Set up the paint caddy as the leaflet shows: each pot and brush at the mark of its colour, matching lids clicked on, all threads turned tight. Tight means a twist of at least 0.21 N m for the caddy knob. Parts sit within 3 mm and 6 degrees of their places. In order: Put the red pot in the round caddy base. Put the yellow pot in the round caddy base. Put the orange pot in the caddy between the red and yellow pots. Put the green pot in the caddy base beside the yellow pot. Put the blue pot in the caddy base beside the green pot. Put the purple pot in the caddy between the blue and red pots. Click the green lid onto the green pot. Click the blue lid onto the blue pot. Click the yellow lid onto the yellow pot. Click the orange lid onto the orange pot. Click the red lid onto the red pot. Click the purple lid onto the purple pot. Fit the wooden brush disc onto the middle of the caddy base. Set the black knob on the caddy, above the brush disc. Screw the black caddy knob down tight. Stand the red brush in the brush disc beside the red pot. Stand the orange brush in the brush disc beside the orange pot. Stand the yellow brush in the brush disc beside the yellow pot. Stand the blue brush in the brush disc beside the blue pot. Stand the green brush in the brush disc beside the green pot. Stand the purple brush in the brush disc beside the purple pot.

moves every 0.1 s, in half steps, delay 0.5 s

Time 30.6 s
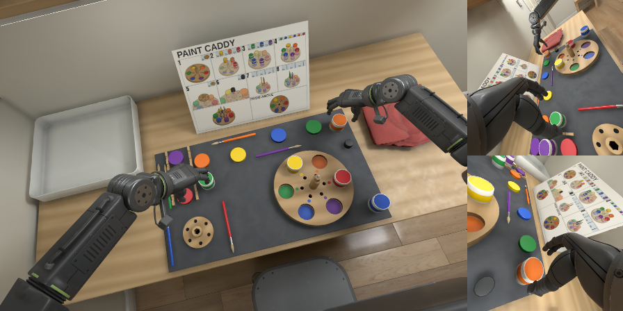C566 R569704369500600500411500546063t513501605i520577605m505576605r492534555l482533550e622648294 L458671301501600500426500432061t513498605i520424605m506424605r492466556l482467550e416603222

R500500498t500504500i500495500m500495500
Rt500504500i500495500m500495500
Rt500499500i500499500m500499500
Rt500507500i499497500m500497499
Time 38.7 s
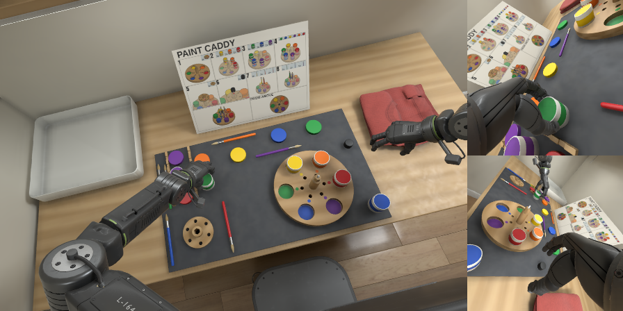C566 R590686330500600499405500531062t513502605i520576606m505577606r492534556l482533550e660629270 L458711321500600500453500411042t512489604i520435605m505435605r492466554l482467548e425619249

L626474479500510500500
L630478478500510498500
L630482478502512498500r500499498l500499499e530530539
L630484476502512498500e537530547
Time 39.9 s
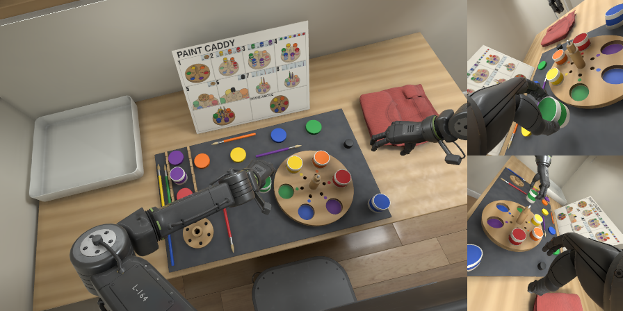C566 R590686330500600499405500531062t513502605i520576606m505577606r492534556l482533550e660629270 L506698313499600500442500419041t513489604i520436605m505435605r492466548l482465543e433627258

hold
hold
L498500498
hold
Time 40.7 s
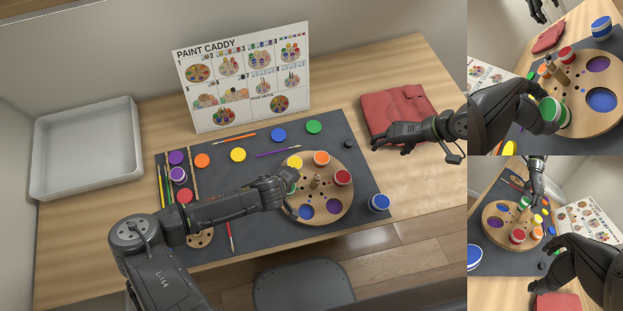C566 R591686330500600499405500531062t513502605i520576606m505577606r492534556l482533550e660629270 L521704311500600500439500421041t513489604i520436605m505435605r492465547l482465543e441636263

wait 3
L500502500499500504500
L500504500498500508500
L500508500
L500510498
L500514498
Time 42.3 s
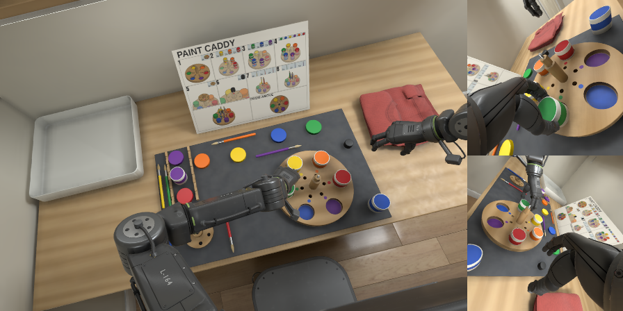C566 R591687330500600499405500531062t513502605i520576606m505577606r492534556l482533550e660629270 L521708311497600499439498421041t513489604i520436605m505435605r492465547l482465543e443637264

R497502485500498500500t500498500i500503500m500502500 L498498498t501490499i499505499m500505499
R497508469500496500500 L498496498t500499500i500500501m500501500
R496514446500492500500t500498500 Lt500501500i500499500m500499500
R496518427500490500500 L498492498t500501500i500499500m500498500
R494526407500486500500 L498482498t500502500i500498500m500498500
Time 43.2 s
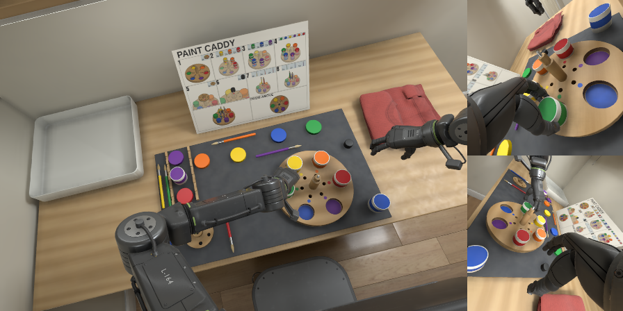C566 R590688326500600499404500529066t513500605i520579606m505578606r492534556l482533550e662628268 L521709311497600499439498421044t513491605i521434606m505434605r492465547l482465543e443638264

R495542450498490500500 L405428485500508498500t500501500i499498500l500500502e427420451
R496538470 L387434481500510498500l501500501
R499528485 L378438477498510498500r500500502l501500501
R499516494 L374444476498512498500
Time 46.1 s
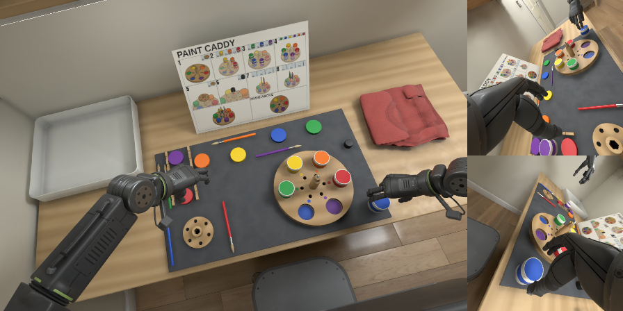C566 R589703299500600499401501513066t513500605i520579606m505578606r492534556l482533550e665625261 L458671301500600500426500433061t513498605i520424605m505424605r492466555l482467550e416605221

R502514498t500504500i500496500m500494500
Rt500504500i500496500m500494500
Rt500504500i500495500m500497500
Rt500504500i500495500m500501500
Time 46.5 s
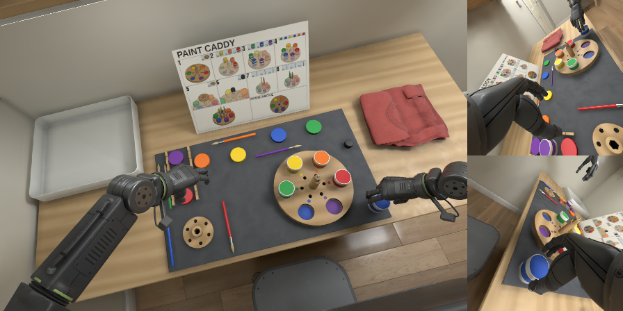C566 R589709300500600500401500513055t513505605i520573606m505572606r492534556l482533550e664628261 L458671301500600500426500433061t513498605i520424605m505424605r492466555l482467550e416605221

Rt500499500i500495500m500501499
Rt500503500i499498500m500496499
Rt500511499i499495499m500492498r500500498l500500498
Rt501519497i499493499m500490498
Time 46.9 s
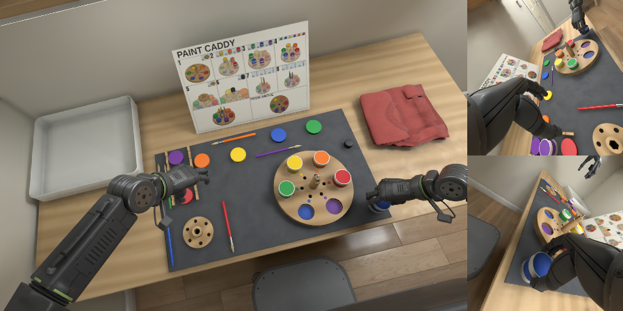C566 R589711299500600500401500513045t513509605i520568606m505566606r492534556l482533550e663631260 L458671301500600500426500433061t513498605i520424605m505424605r492466555l482467550e416605221

R498492498t501519497i499492499r500500497l500500498
R498478498t501520497i499491499m500490498l500500498
R484464497500504502500i499490498r500500498
R460454495500508502500m500489497r500500498l501500498
R428452490500514500500r500500498
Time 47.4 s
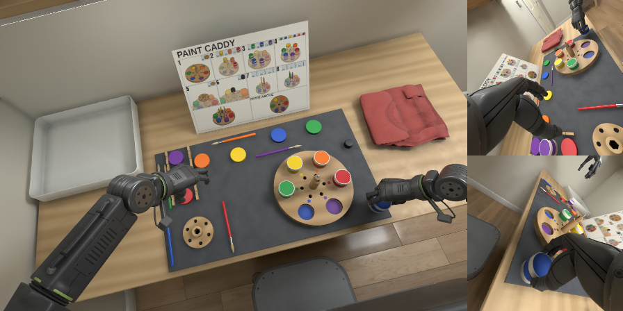C566 R589711299500600500401500513042t513510605i520565605m505565605r492534555l482533549e663631260 L458672301500600500426500433061t513498605i520424605m505424605r492466555l482467550e416605221

R398458488500518500500
R380464488500522500500r500500498l500500498
R372470488502526500500
R370476487502528500500
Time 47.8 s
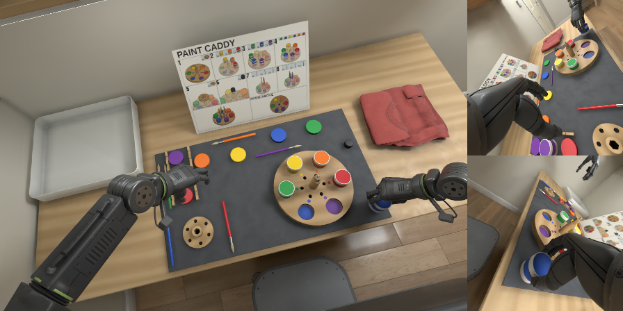C566 R587708299500600500401500514041t513511605i520565605m505564605r492534552l482533547e664629261 L458671301500600500426500433061t513498605i520424605m505424605r492466555l482467550e416605221

R370480487502528500500r500501498l500501499
R374486486502526500500
R384492489502522500500
R402504489502518502500
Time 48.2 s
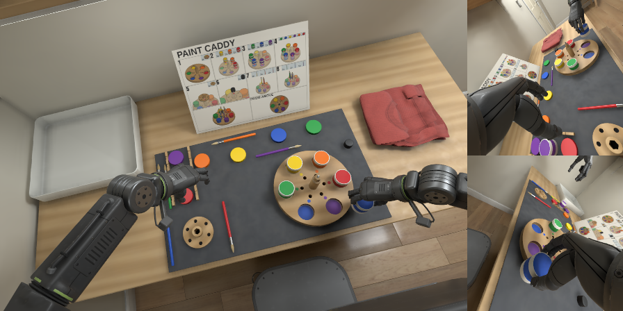C566 R570701297500600499403500525041t513511605i520564605m505564605r492534550l483533545e659639261 L458671301500600500426500433061t513498605i520424605m505424605r492466555l482467550e416605221

R425516489500512502500
R452524494r499501499l500501499
R477526495 L504498499
R493522496
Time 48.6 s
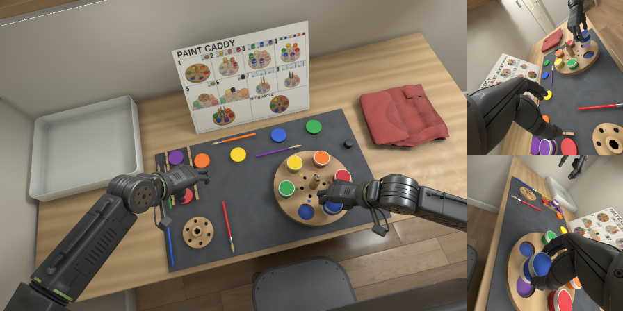C566 R548699296501600500408501540041t513511605i520564605m505564605r492535548l482534543e642659262 L458672301500600500426500433061t513498605i520424605m505424605r492466555l482467550e416605221

R500512498
hold
hold
R500504502502502498500
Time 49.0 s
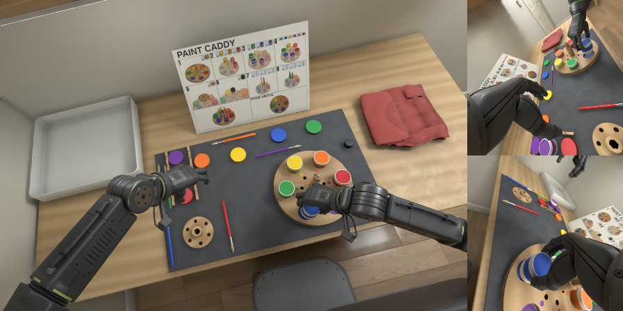C566 R535702294500600499411500546041t513511605i520564605m505564605r492535547l482535543e627669261 L458672301500600500426500433061t513498605i520424605m505424605r492466555l482467550e416605221

R499510504503502497500
R500514502
R500514502500500498500
R502516500
R502516498
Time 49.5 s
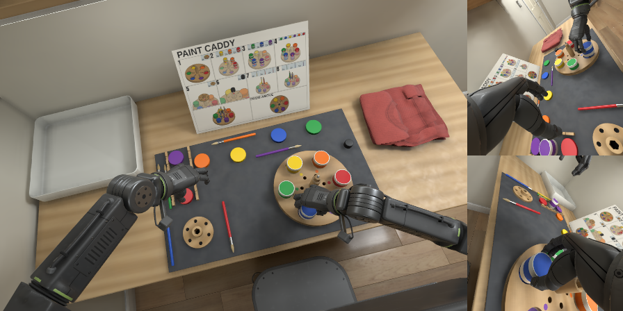C566 R535704294500600500411500546041t513511605i520564605m505564605r491535547l482535542e626669260 L458672301500600500426500433061t513498605i520424605m505424605r492466555l482467550e416605221

R502516498
R502514498
R502510498
hold
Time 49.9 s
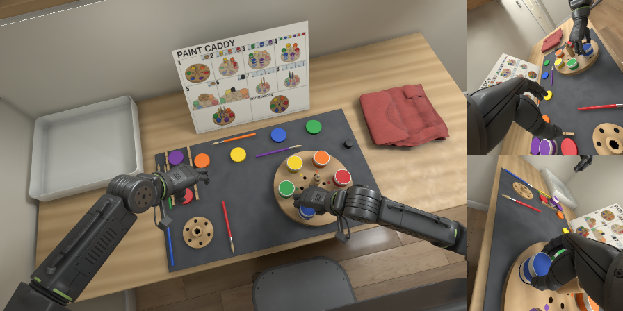C566 R534706295502600501412501547041t513511605i520564605m505564605r491535547l482535542e625670260 L458672301500600500426500433061t513498605i520424605m505424605r492466555l482467550e416605221

hold
hold
Rt501510499i500496500m500495499 L494506507500496500500t500503500i500497500m500497500
R502502498t500501500i500500501m500499500 L484516517500492500500
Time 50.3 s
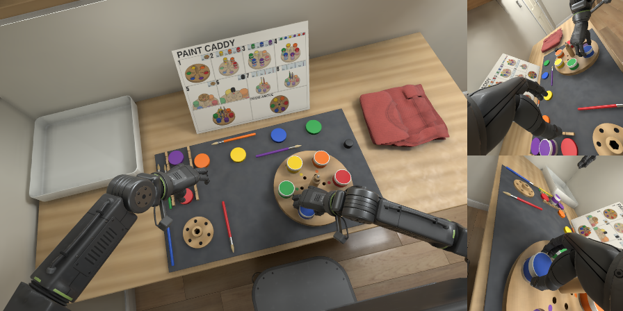C566 R534709295502600500412501547041t513511605i520564605m505564605r491535547l482535542e625670260 L458672301500600500426500433061t513498605i520424605m505424605r492466555l482467550e416605221

R502500498t500499500i500501500m500501500 L470530532500484500500t500502500
R502498498t500499500i500501500m500501500 L457542546500476502500
R502484498t500498500i500502499m500502500 L446552558500468502500e506510546
R504466499t500498500i500503500m500503500 L439560564500460502500e509510553
R520446500500498500500t500493500i500509500m500510500r500500502l500499503 L436562566502456500500e511512560
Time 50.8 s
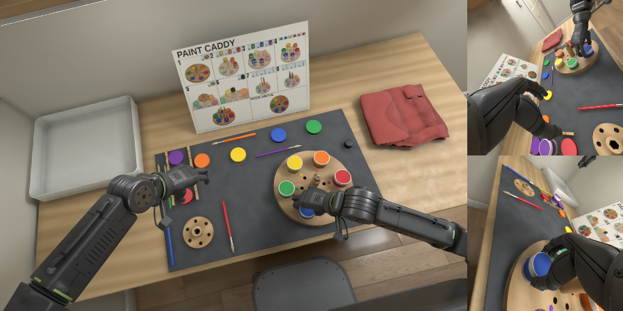C566 R534709295502600501412501547041t513510605i520564605m505564605r491535547l482535542e625670260 L458672301500600500426500432063t513499605i520423605m505423605r492466555l482467550e416605221

R544434504500496500500t500494500r500499503 L436566566502456500500e514520556
R578438509500494500500t500497500i499506500r500499506l501498505 L441566561502458502500e517526555
R610450514500492500500l500500503 L449566554502464502500e520528558
R629464520500492502500l500500502 L462562541502472502500
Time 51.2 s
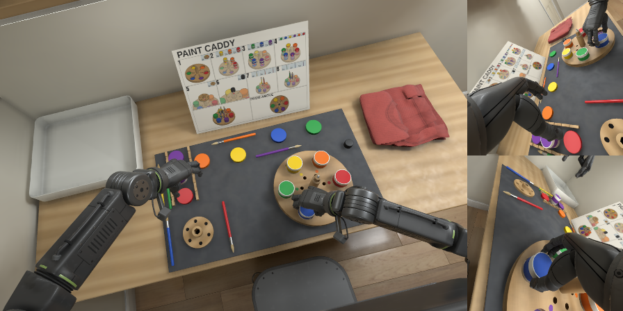C566 R534709295502600501412501547046t513508605i521567605m505566605r491535547l482535542e625670260 L451679309500600499435500424067t513501605i520421605m505421605r492466555l482467550e416607226

R635472528498490502500r500500502l500500501 L473556529503480503500
R632476542498488502500l500500501 L484544515502488502500
R624474558500488500500r500500502l500500501 L492532507
R614476577500490500500 L496518501
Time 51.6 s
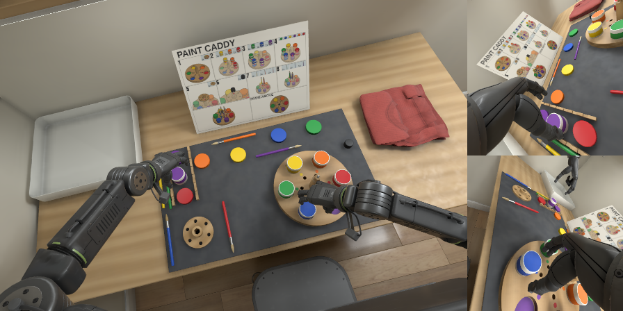C566 R540699296502600501411501545060t513502605i520575605m505575605r491534550l482534546e631666262 L440690320501600499456500410067t513501605i520421605m505421605r492466555l482467550e418610236

R602476592500492500500
R587476597500492502500l501500501
R573478594500492502500
R558480580
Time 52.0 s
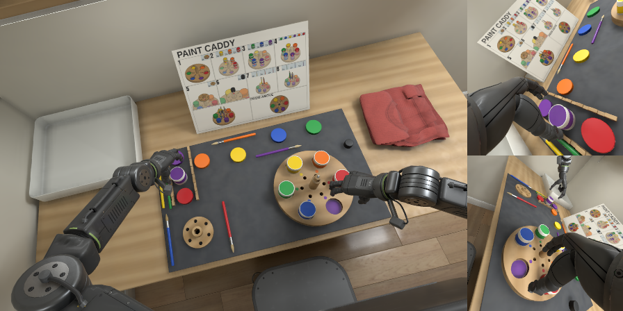C566 R560694300501600500409501541061t513502605i520576606m505576605r491534554l482534548e652649262 L435699326500600499468500405067t513501605i520421605m505421605r492466555l482467550e421615243

R547484566500496500500l500499500
R533490546
R522492531
R513496517
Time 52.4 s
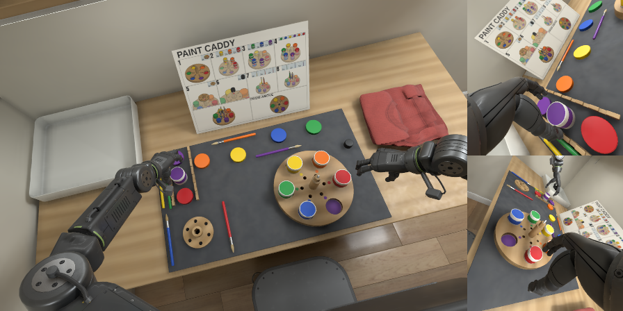C566 R580690315501600500406500534061t513502605i520576606m505576605r491534555l482534549e661632265 L434703326500600500470500405067t513501605i520421605m505421605r492466555l482467550e422616244

hold
hold
hold
L500512498t500498500i500502500m500503500
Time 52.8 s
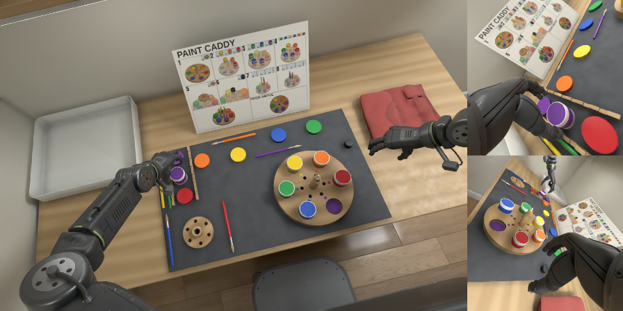C566 R589687328500600500405500531061t513502605i520576606m505576605r491534555l482533550e660631268 L434703326500600500470500405067t513501605i520421605m505421605r492466555l482467550e422616244

L500524498502498498500t500496500i500504500m500505500
L500536498t500496500i500504500m500505500
L500540498t500496500i500504500m500505500
L500536498t500496500i500504500m500505500
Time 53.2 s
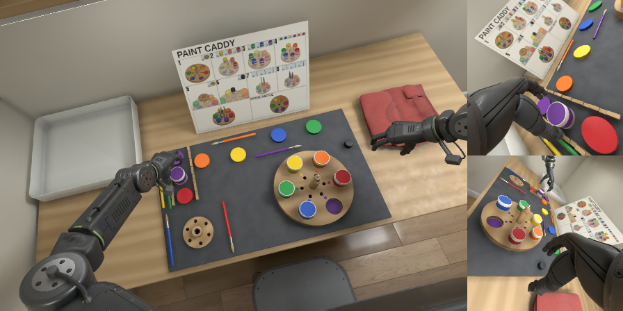C566 R591687330500600500405500531061t513502605i520576606m505576605r491534555l482533550e660631269 L434703326500600500470500405067t513501605i520421605m505421605r492466555l482467550e422616244

L502526498t500496500i500505500m500505500
R500498498 L502514498t500496500i500505500m500505500
L500506498t500496500i500505500m500505500
Lt500496500i500505500m500505500
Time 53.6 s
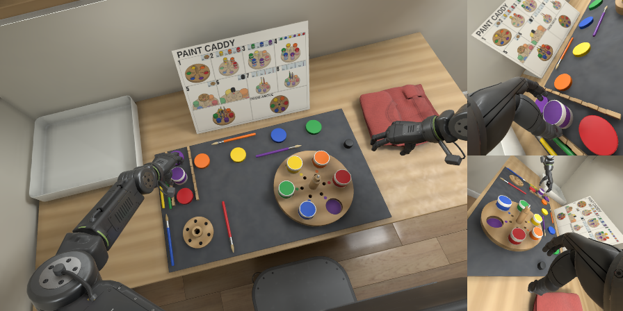C566 R591687330500600500405500531061t513502605i520576606m505576605r491534555l482533550e660631269 L434707326500600500470500404059t513497605i520425605m505426605r492466555l482467550e423619245

Lt500496500i500505500m500499500
Lt500501500i500505500
Lt500496500i500501500m500503500
Lt500489499i500504499m500507499r500500498l500500498
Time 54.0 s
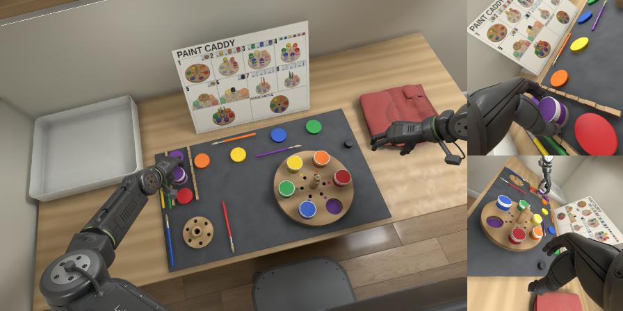C566 R591687330500600500405500531061t513502605i520576606m505576605r491534555l482533550e660631269 L434711327501600500470501404050t513493605i520430605m505432605r492466555l482467550e424623246

Lt501481498i499507499m500510498
L502490498t501481497i499508499r500500497l501500498
L503474497500502500500t502480497i499510499m500510498l501500498
L519460490r500500498
L544450477500504500500t501481497r500500498l500500498e484444497
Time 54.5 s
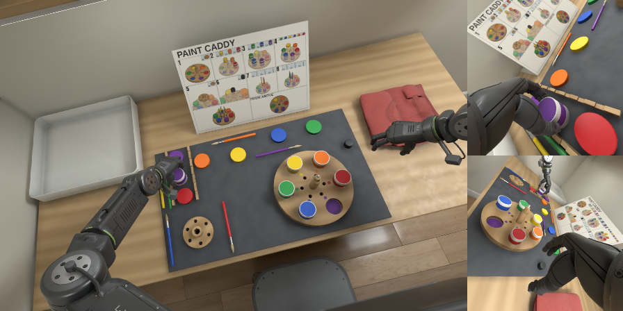C566 R591687330500600500405500531061t513502605i520576606m505576605r491534555l482533550e660631269 L434712326500600501471501404045t513492605i520435606m505433605r492466555l482467550e424623246

L574452461500506500500i499510498m500510497r500500498l500500498e484444490
L600460448498508500500e484468472
L620468441498508498500r499500498l500500498e487494466
L627476436500510500500
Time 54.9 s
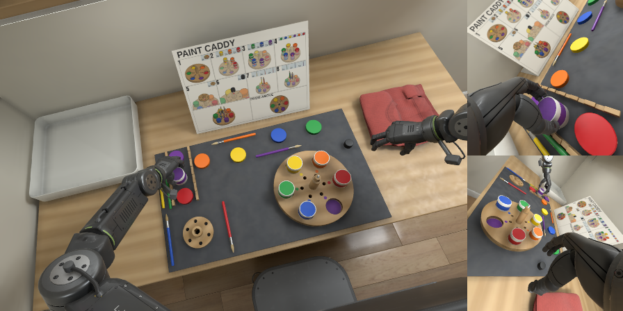C566 R591687330500600500405500531061t513502605i520576606m505576605r491534555l482533550e660631269 L434710326500600500470501405042t513489605i520435605m505435605r492466553l483467548e424622245

L629478436502510500500
L628480438502510498500r500499498l500499499
L629482443500510498500
L633484447500512498500
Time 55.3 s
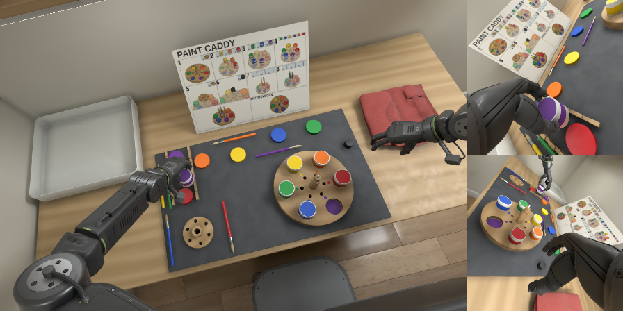C566 R591687330500600500405500531061t513502605i520576606m505576605r491534555l482533550e660631269 L444703321500600500467500406041t513489605i520435605m505436605r492466550l483467545e421614243

L633484454500514498500
L634482460500514498500e527538545
L637482465500512500500e534538561
L638482471500512500500e547542574
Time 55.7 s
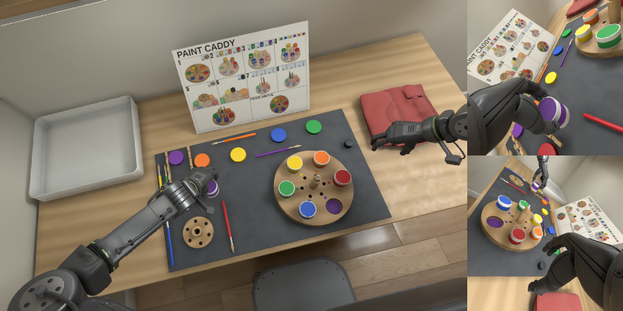C566 R591687330500600500405500531061t513502605i520576606m505576605r491534555l482533550e660631269 L466699311500600500462500407041t513489605i520436605m505436605r491466548l482467544e420617237

L638484477500512500500e558546580
L639482484500514498500e569546585
L640482488500512498500e582544590
L641482492500512498500e593540590
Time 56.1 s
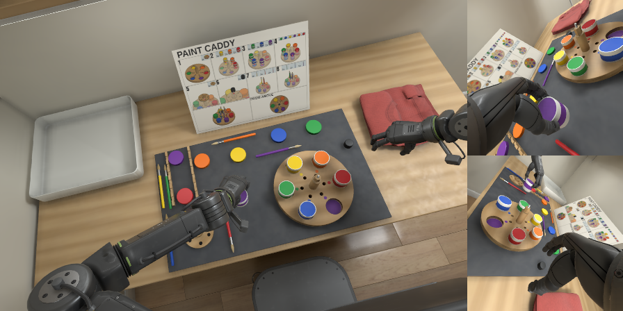C566 R591687330500600500405500531061t513502605i520576606m505576605r491534555l482533550e660631269 L489697303500600501455501411041t513489605i520436605m505436605r492465547l482466543e422623241

L640486496500512498500e604538585
L640490498500510500500e614536578
L632502496500510500500e615536564
L620518496500508498500e608538547
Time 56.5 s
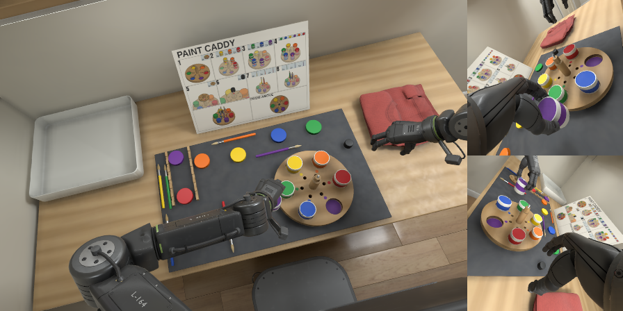C566 R591687330500600500405500531061t513502605i520576606m505576605r491534555l482533550e660631269 L512694299500600500449500414041t513489605i520436605m505436605r492465547l482466543e432631254

L595536496500506498500
L562550497500506498500
L533552497
L513546499
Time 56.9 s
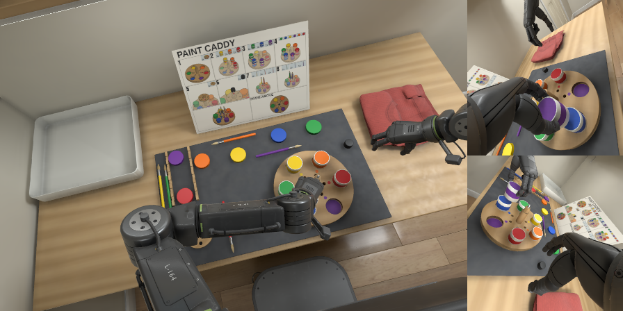C566 R591687330500600500405500531061t513502605i520576606m505576605r491534555l482533550e660631269 L537692298500600500443500418041t513489605i520436605m505436605r492465547l482466543e449638269

L502530498
L498516498
hold
hold
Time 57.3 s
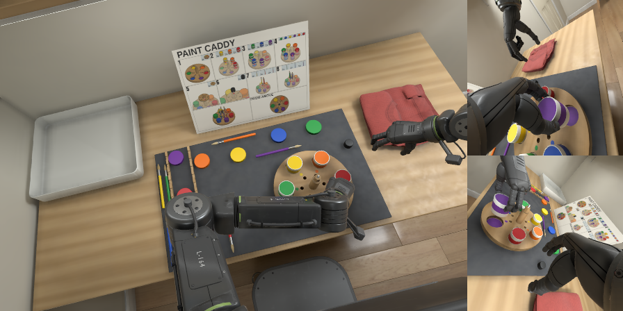C566 R591687330500600500405500531061t513502605i520576606m505576605r491534555l482533550e660631269 L555697298500600500440500420041t513489605i520436605m505436605r492465547l482466543e465644275

hold
hold
hold
hold
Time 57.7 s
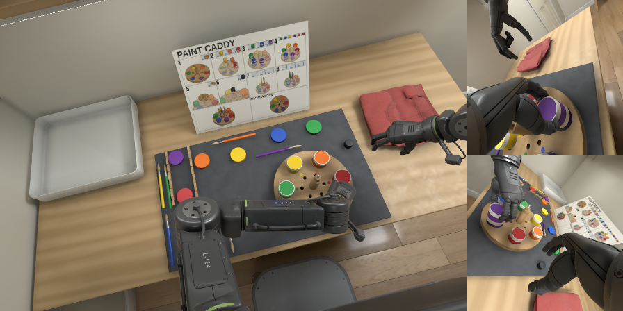C566 R591687330500600500405500531061t513502605i520576606m505576605r491534555l482533550e660631269 L557704298501600500439500421041t513489605i520436605m505436605r492465547l482466543e467647274

L497498497
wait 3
L498500500500500502500
L496504499
L496508499
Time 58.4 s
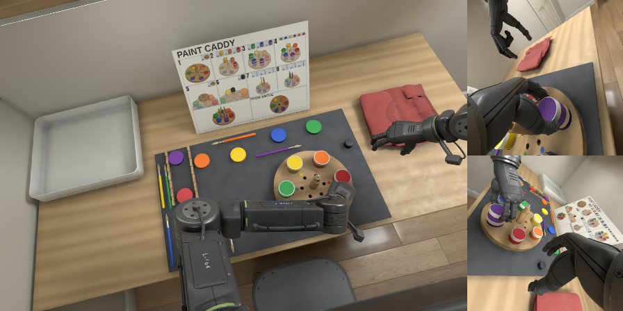C566 R591687330500600500405500531061t513502605i520576606m505576605r491534555l482533550e660631269 L556704298501600500439500421041t513489605i520436605m505436605r492465547l482466543e467647273

L497512497
L498514498
L498516498
L498516498500500500500
L498514498
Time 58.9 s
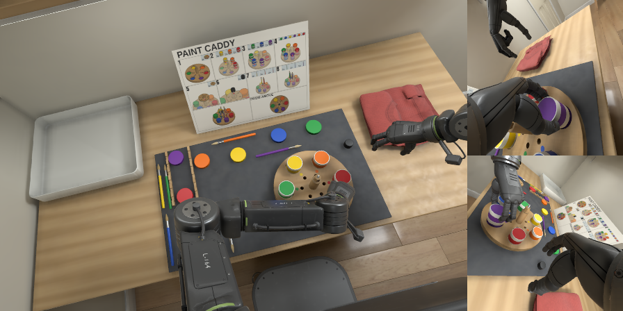C566 R591687330500600500405500531061t513502605i520576606m505576605r491534555l482533550e660631269 L556704298500600500439500421041t513489605i520436605m505436605r492465547l482466543e467647273

hold
L498504498
hold
hold
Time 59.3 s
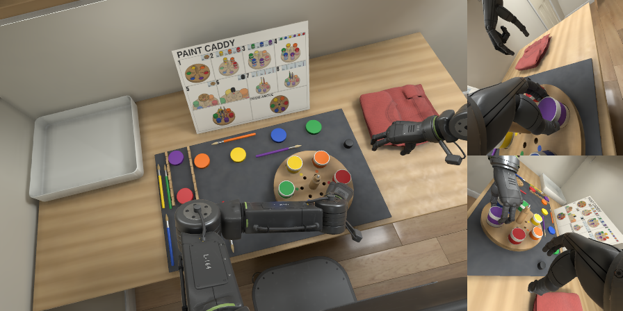C566 R591687330500600500405500531061t513502605i520576606m505576605r491534555l482533550e660631269 L556707298500600499439499421041t513489605i520436605m505436605r492465547l482466543e467648273

hold
R488504508t500496500i500504500m500504500 Lt501485498i499507499m500507498r500499500l500499500
R475508519t500495500i500505500m500506500 L498496498t500495500i500502500m500502500
R457516536502504500500 Lt500501500i500499500m500499500r500501500l500501500
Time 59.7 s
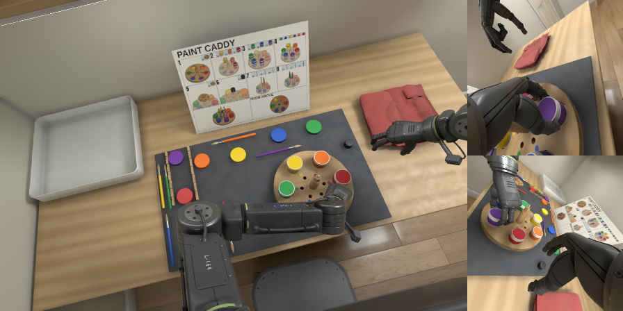C566 R591687330500600500405500531061t513502605i520576606m505576605r491534555l482533550e660631269 L556709298500600499439499421041t513489605i520436605m505436605r492465547l482466543e468649272

R442522551502506500500t500498500i500502500 L498492500t500501500i500499500m500499500r500501500l500501500
R426528566502508500500 L498482500t500502500i500498500m500498500e500486510
R415534577500510500500 L498466500t500502500i500498500m500498500
R408536584500512500500 L490442498t500505500i500494500m500494500r500500501l501500501
R403538587502514498500 L478424497500502500500t500507500i500491500m500491500r500501502
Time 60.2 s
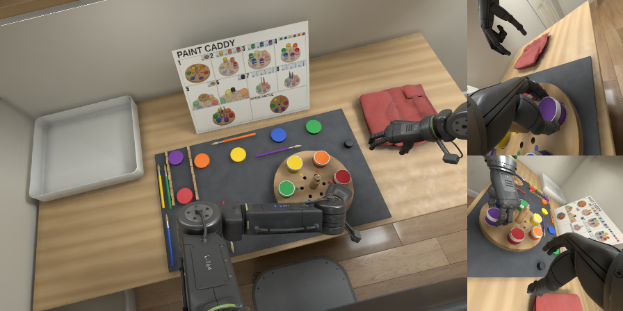C566 R589687332500600500405500531067t512499605i520580606m505579605r491534555l482533550e658633270 L556709298500600499439499421042t513490605i520435605m505435605r492465547l482465543e468649272

R403540585502514498500 L447416499500504500500t500504500r500501505l501501504
R406542584504514499500 L416418500500504500500r500500504l500501503e415434495
R413544577504512499500 L389432500500506500500r500500502
R424544567504510499500 L377446501500506500500r500500502l500500501
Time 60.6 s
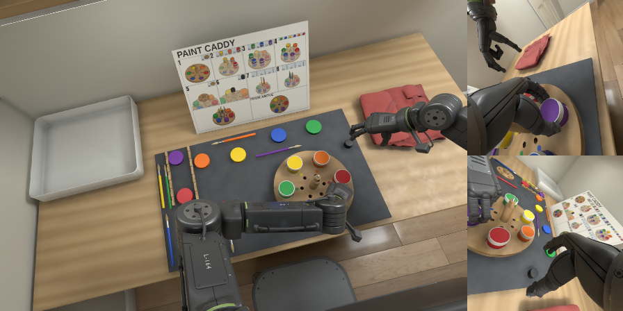C566 R578692342499600499406500535072t512497605i520582606m505582605r491534555l482533550e647644279 L556706299500600500439499421047t513492605i520433605m505433606r492466548l481466543e467648273

R439546552 L369458502500508500500l500500501
R457544538502506500500 L367466501500508502500r500500502l500500501
R475538521 L365470501500508502500l500500501e397424420
R488530508 L365472501500508500500r500500501l500500501
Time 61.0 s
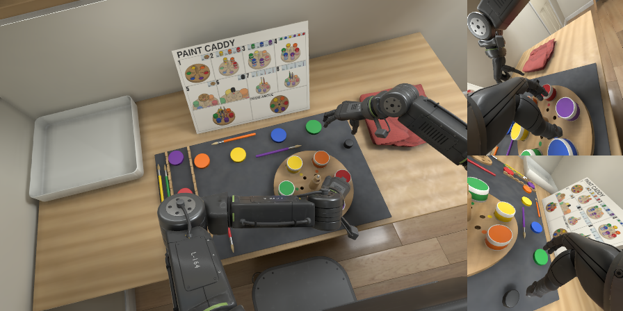C566 R563700358499600499409500542072t512497605i520582606m505582605r491534555l482533550e627650290 L548693299500600500438500422061t513498605i520424605m505424606r492467552l482467546e459640274

L365472501500506500500r500500501l500500501
R502508498 L364472503500506500500l501500501
R502502498 L364472503500506500500l501500501
L366472503500508500500
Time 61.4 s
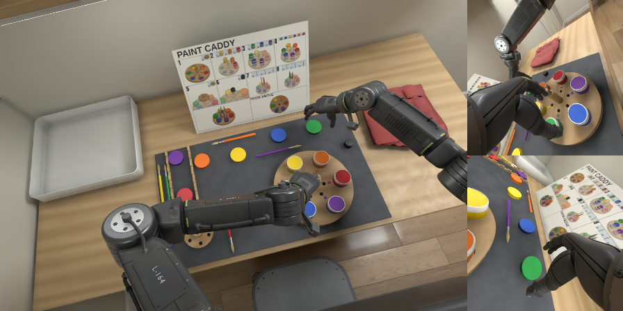C566 R551708368500600499411500546072t512497605i520582606m505582605r491534555l482533550e610651296 L527685299500600500435500424061t513498605i520424605m505424606r492467554l482467548e439629265

L366472503l500500501
L368472504500506500500
L376474503500506500500
L389476502
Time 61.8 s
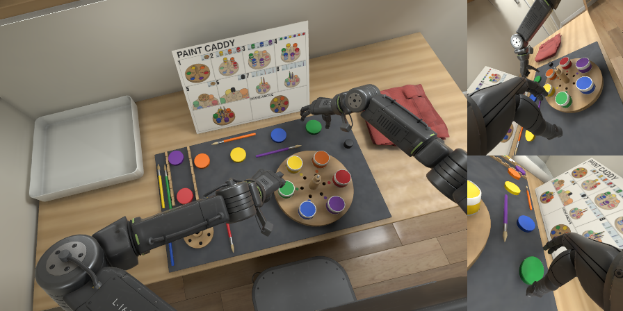C566 R550712369499600500412500547072t512497605i520582606m505582605r491534555l482533550e607652297 L504681300500600501431500427061t513498605i520424605m505424606r492467555l482467549e424616249

L405480502500504500500
L424484500
L445488500
L463490500
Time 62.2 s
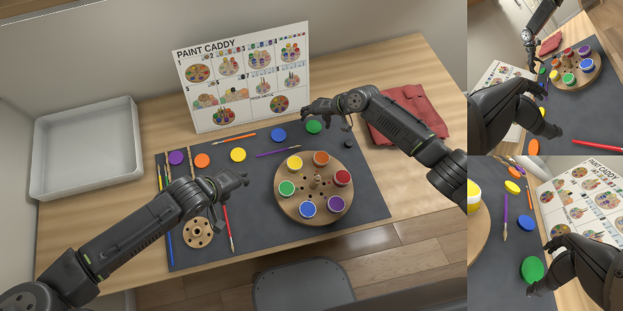C566 R550712369499600500412500547072t512497605i520582606m505582605r491534555l482533550e606652297 L481676300500600501429501430061t513498605i520424605m505424606r492467555l482467550e417608232

hold
L492496498
hold
hold
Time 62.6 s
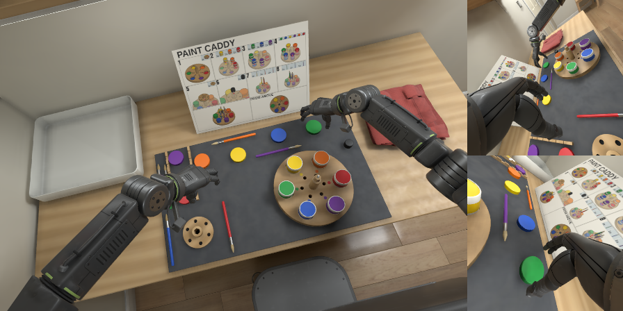C566 R550712369500600500412500547072t512497605i520582606m505582605r491534555l482533550e606652297 L463673301501600501427501432061t513498605i520424605m505424606r492467555l482467550e416606222

hold
hold
hold
L504500499
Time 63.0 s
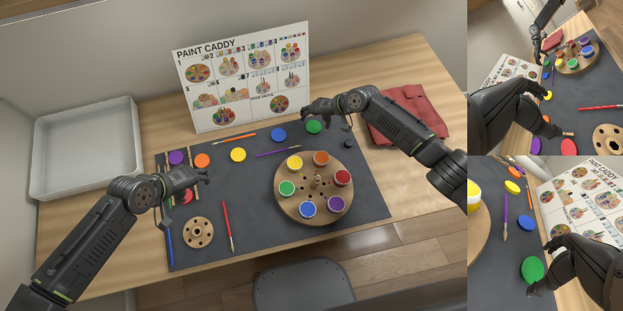C566 R550712369500600500412500547072t512497605i520582606m505582605r491534555l482533550e606652297 L458671301501600501427501432061t513498605i520424605m505424606r492467555l482467550e416606220

L506500499
hold
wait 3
R501512496t500504500i500496500m500495500
R501526496500498500500
